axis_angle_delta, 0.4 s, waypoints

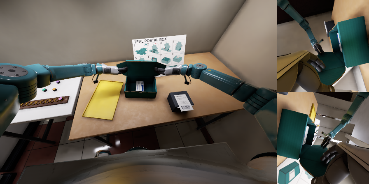R 602 -208 996, 81 38 -44, -30 92 24, 52, tips 15 13 125, 21 80 126, 4 80 125. L 635 55 994, 71 -54 -45, 50 84 -23, 53, tips 15 -12 124, 21 -80 125, 4 -80 125. Base. Head -6 54. Camera 121 -8 1417, 59 -6 -81, -10 -99 0

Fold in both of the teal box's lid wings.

right position: -0.5 1.2 -0.3; rotation: -0.51 0.05 -0.86 16.2; gripper: 4.1; thumb: 0.1 0.1 0.0; index: 0.0 0.0 0.0
left position: -0.8 -0.6 -0.3; rotation: 0.50 -0.07 0.86 16.4; gripper: 5.3; thumb: 0.0 -0.1 0.0; index: 0.0 0.1 0.0; middle: 0.0 0.0 0.0
base: 0.0 0.0 0.0
